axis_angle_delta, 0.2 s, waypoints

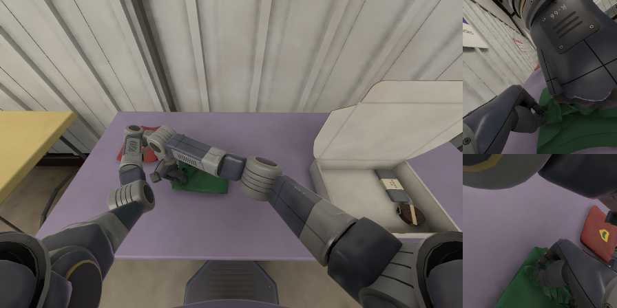R 437 202 41, 0 -48 -88, 9 87 -48, 0, tips 15 40 125, 16 55 126, 7 45 63, -11 43 56, -22 42 51. L 561 185 42, 0 -49 -87, -9 87 -49, 0, tips 15 -40 125, 16 -55 126, 6 -45 63, -10 -43 56, -22 -42 51. Base. Camera 109 2 641, 61 0 -79, 0 -100 0

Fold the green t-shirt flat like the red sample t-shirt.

right position: -0.1 0.0 -0.5; gripper: 0.0; thumb: 0.6 4.2 -2.5; index: 0.9 -4.0 -2.6; middle: 0.0 0.0 0.1; ring: 0.0 0.0 0.0; little: 0.1 -0.1 0.1
left position: 0.0 0.0 -0.4; rotation: -0.09 -0.66 -0.75 0.7; thumb: 0.6 -4.2 -2.5; index: 0.9 4.4 -2.8; middle: 0.0 0.0 0.0; ring: 0.0 0.0 0.0; little: 0.0 0.0 0.0
base: 0.0 0.0 0.0
